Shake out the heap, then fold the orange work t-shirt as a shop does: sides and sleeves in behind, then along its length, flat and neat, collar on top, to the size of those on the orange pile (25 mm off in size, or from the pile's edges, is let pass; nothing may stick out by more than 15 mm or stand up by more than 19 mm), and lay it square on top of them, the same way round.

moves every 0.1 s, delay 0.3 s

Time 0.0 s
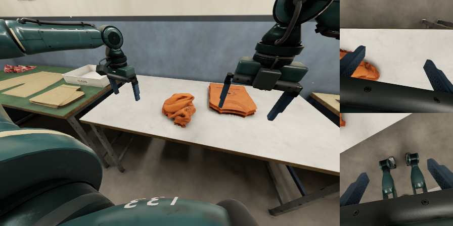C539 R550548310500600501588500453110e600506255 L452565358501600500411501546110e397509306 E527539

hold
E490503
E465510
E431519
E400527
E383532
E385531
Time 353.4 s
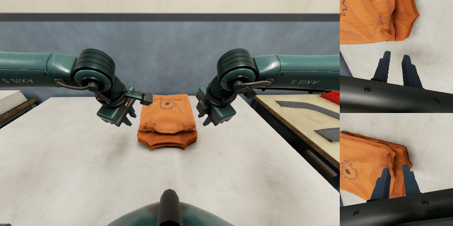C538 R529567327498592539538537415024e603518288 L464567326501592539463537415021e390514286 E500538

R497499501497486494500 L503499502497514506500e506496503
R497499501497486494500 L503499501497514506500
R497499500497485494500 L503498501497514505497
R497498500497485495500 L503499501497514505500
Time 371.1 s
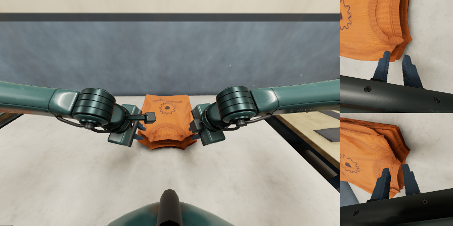C538 R520579321480588544525548416023e605521289 L473579321519587545476549416024e389518286 E500538

R502492505498488489500 L497493505498512511500
R503492506499487489500 L498492505498512511500
R503492506499487490500 L498492505498512511497e510489503
R503492506499488490500 L498492505498512511497
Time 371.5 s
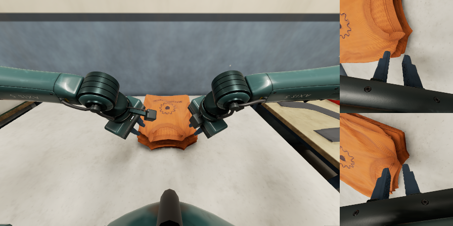C538 R521575323487591539547540422023e601517290 L471575322512591540454541421024e391514287 E500538

R503492505499488489497 L498492505498512511500
R502492504498487490500 L499492505498513509500
R501492504498486493497 L501492505498514507500
R500492504498485494500 L502492505498515506500
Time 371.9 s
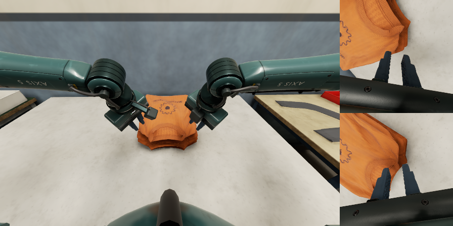C538 R522572325495593535566530431023e598514291 L470572324504593536435530430021e395510288 E500538

R499492505498484495500 L502492505498516506497
R497492505498484495500e496496501 L502492505498516505500
R497492505498484496497e496495500 L503492504498516505500
R496492505498485496500 L504492505498515505500
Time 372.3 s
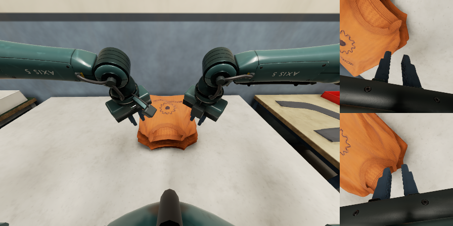C538 R523568327499595532582519445020e596513292 L471568326501595533419520444021e398509290 E500538

R496493505498484495500 L505492505498515505500
R495493505498484495500 L504493505498515504500
R494492505498484496500 L504493505498516504497
R494493505498485496500 L505493505497516505500e508496503
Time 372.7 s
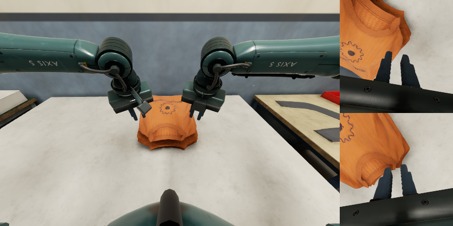C538 R522565329498596529593512465017e594511292 L472565328501595530408512464018e400508290 E500538

R494494505498485495497 L506493505497515505500
R495494505499488496500 L505494505498512504500
R496495503499491497500 L504496503499509503500
R498498502499495499500 L502498501
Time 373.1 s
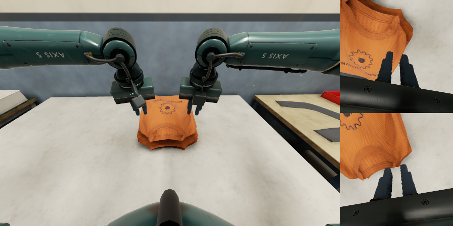C538 R519562331499597525599505487017e591511294 L474562330501596526401505485015e402507292 E500538

L500499501500502500500
R500500500
L500500500500500500500
hold
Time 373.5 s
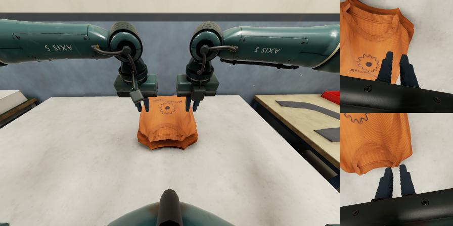C538 R518560333500597523600500501014e588511295 L475560332500597524400500499015e405507293 E500538

hold
hold
R506503510503500500500 L493503510502500500500
R512507519505500500500 L486507519504500500500
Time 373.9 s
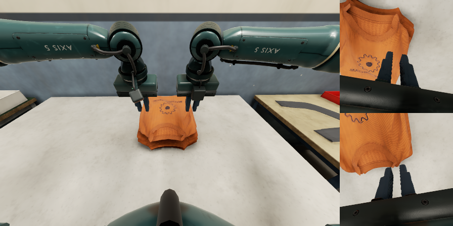C538 R518560333500597523600500501014e589511295 L475560332500597524400500499015e405507293 E500538

R515509524505500500500 L482509524505500500500
R515508524505500500503 L483508524505500500500
R515508524505500500500 L483507524505500500500
R514507522505501500500 L485507523504500501500
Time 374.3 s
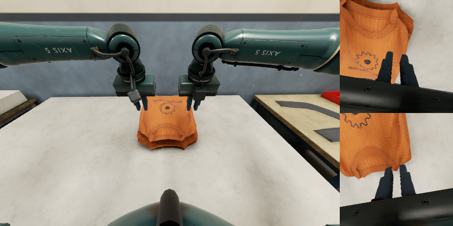C538 R520561336500596527600500501014e590512295 L473561336500596527400500499015e403508293 E500538

R509505514 L490505514503500501500
R504502506502500500500 L496502505
hold
hold
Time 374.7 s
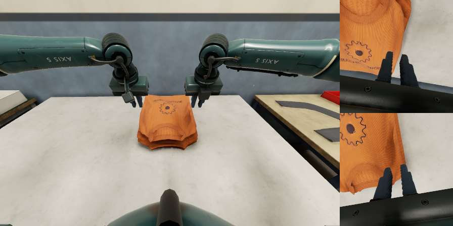C538 R526564346500594533600500501017e593515294 L466564346500594533400500499015e400512292 E500538

R495504505497500500500 L502505506498500499500
R491510510495500500500e485501509 L503510513495500499500
R486517517492500500500 L504517521492500500500
R483522522490500500500 L504522525489500500500
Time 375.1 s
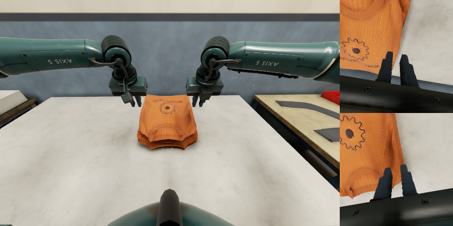C538 R527565347500594535600500501017e594516294 L465565347499594534400500499015e399512292 E500538

R481524524488500500500 L505524527488500500500
R480525524488500500505 L505525528488500500500
R480524524488500500500 L506524529489500500500
R481525525489500500506 L506525529489500500500
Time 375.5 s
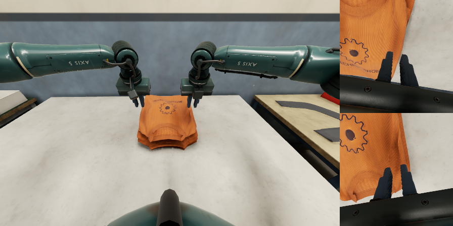C538 R522571354500597524600500500017e585518300 L467571354500597524400500499015e405516298 E500538

R484528520491500500500 L504528524490500500500
R489530514493500500500 L503530517493500500500
R494527509 L501527510
R497522505 L500521505
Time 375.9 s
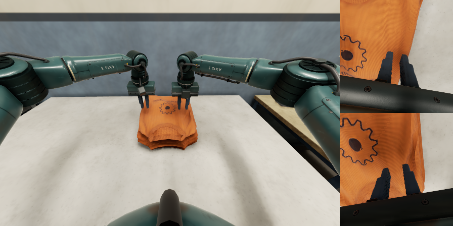C538 R514581364500600506600500501024e567526307 L469581366500600507400500499015e420525306 E500538

R499512502 L500512502
L500504501500500500500
R500500500
L500500500
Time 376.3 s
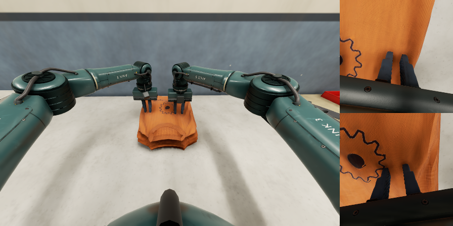C538 R511593368500600500600500501024e558534309 L470593371500600500400500500015e427532309 E500538

hold
R500501500 L500501500
R500503500 L500502500
R500504500 L500503500
R500505500 L500504500
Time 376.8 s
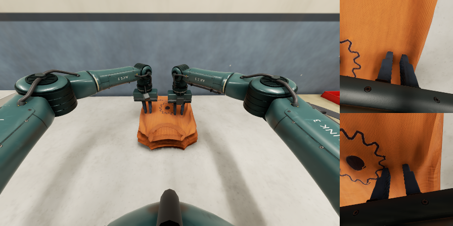C538 R511594368500600500600500501024e558535310 L470594371500600500400500500015e428533309 E500538

R500505500 L500504500
hold
R500504501 L500503500
L500504500
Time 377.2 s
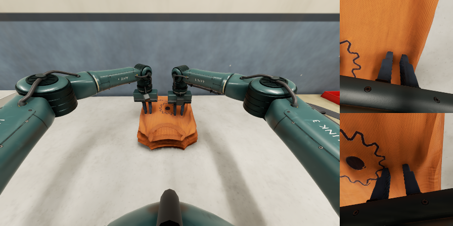C538 R511595368500600500600500501024e558535310 L470594371500600500400500499015e428533309 E500538

R500505500
L500504501
hold
L500504500
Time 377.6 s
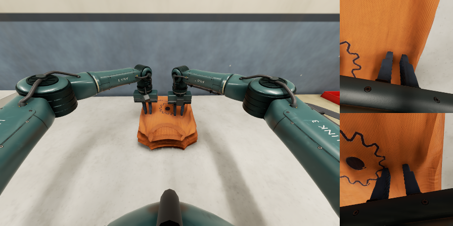C538 R511595368500600500600500500024e558535310 L470595371500600500400500499015e428534310 E500538

R500505501499500500500
hold
hold
R500504500
R500499500 L500499501
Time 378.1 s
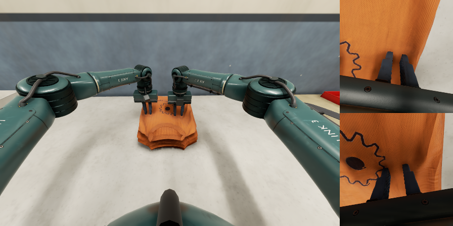C538 R511595369500600500600500500024e557536310 L470595371500600500400500499015e428534310 E500538

R501488501500500500497 L501487502
R504480503501500500496 L502479505501500500506
R508479504505500501500 L504478510505500500500
R514486506509500501496 L507485517509500500513
R522493509512500500500 L511493525513500500500
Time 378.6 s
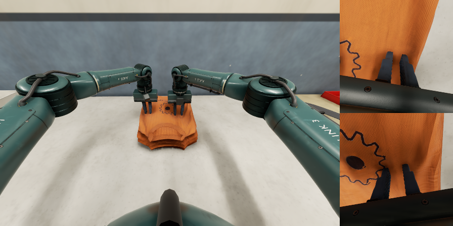C538 R511593368500600500600500500021e557534309 L470593371500600500400500499015e428533309 E500538

R525499510514500500496 L512499527514500500507
R521503509513500500500 L510503524513500500500
R515509506510500500500 L507509518510500500500
R507518504505499500500 L504519510506500500500
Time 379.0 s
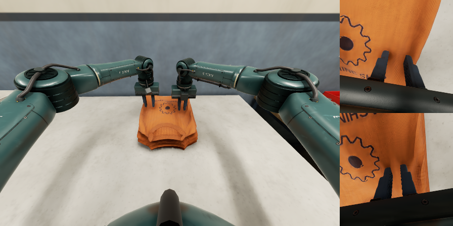C538 R517587371500599511600500500016e566530308 L473587378500599511400500499029e431530309 E500538

R503521501 L502521504
R501513500500500500500 L501513501
hold
R500501500500500500497
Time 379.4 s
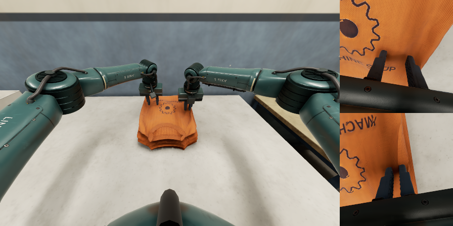C538 R523590374500597525600500501012e575530306 L476590386500597525400500499036e433532310 E500538

hold
R500501501500500500503
R500501500
hold
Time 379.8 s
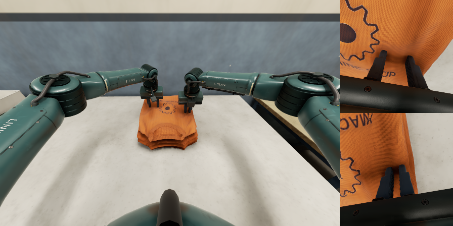C538 R524593374500597526600500501009e576532307 L476593386500597526400500499036e434534310 E500538

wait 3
R500502501 L500503500
R500504501
R500504500 L500504500
R500504500
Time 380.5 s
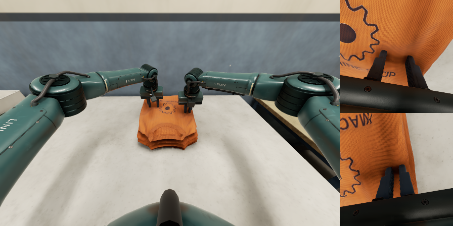C538 R524594374500597526600500501012e576532307 L476594386500597526400500499036e433534310 E500538

L500504500
R500505500 L500504500
hold
L500505500
R500505500
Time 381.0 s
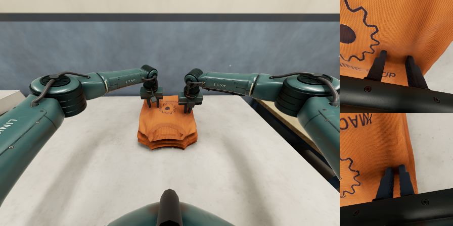C538 R524594374500597526600500501012e576532307 L476594386500597526400501499036e433534310 E500538

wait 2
R500493502 L500492501
R501483506500500500497 L503481503500500500496
R502480518503500500500 L511479507503500501500
R503485529506500500500 L519485511506500501500
R504494538508500501500 L524494514508500501500
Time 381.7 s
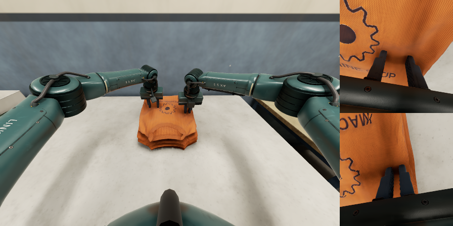C538 R524593374500597526600500501012e576532307 L476593386500597526400501499036e433534310 E500538

R504503539508500501500 L524502515508500500500
R503514526506500500500 L516514509
R501522512 L507522504502500500497
R500517503501500500505 L501517501501500500497
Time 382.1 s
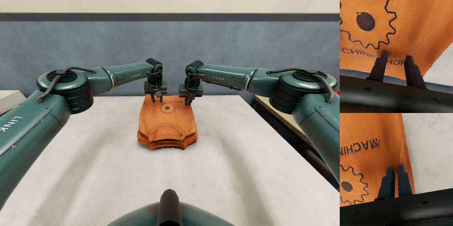C538 R525587384500595532600500501008e571531308 L483587390500595533400500499032e440532310 E500538

R499507500 L500507500
hold
R500502500500500500497
hold
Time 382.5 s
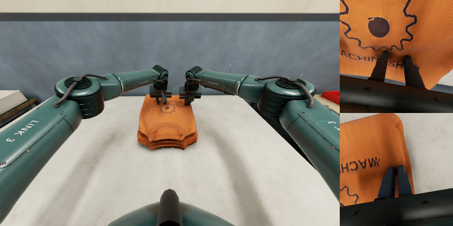C538 R526594391499593537600500501010e567536309 L487593392499593537400500499029e445535310 E500538

hold
hold
R500502500 L500501501
R500503500 L500503501
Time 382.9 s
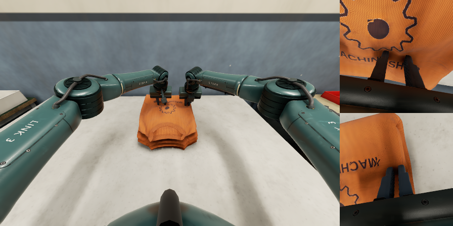C538 R526594391499593537600500501009e568536309 L487593392500593537400500499029e444536311 E500538

R500504500
R500504500 L500503500
R500505500 L500503500
L500504501
L500504501
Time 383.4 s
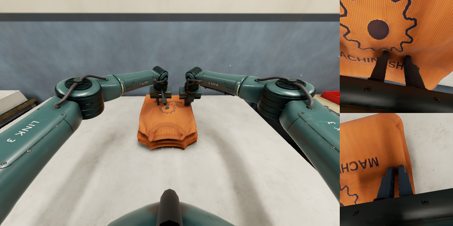C538 R526594391499593537600501501009e568536309 L487594392500593537400500499029e445536311 E500538

R500505500 L500504500
R500506500 L500504500
hold
L500505501
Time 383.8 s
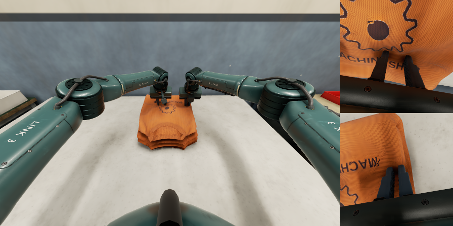C538 R526594391499593538600501501009e568536309 L487594392500593537400500499029e445536311 E500538

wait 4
R500497501 L499495501
R500488502 L498485502
R499483505501500500500 L494480505501500500500
R498482509504500500505 L488481508504500500500
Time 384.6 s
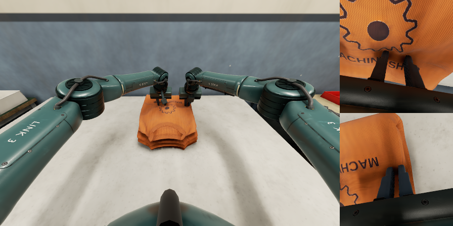C538 R526594391499593538600501501009e568536309 L487594392500593537400500499029e445536311 E500538

R497489517507500500500 L477488514508501500500
R496495524510500499500 L468495520511501500500
R496503522510501499500 L470503519510500500500
R497508516508501500500 L479508514508500500500
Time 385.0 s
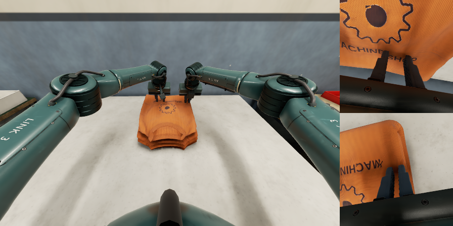C538 R525588393499592539600500501014e566534309 L485588394499592539400500499029e443533310 E500538

R500515509505500500500 L489515507
R500518504502500500497 L495519503502500500500
R499514500 L499514501
hold
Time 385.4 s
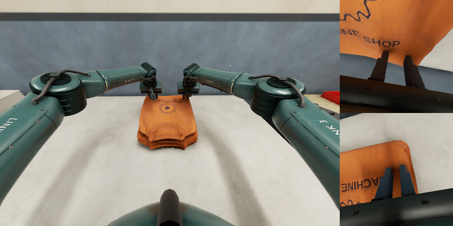C538 R524588401500586550600500500014e562536309 L474588401500586551400500500029e434533310 E500538

hold
R501502500 L500501500
hold
hold
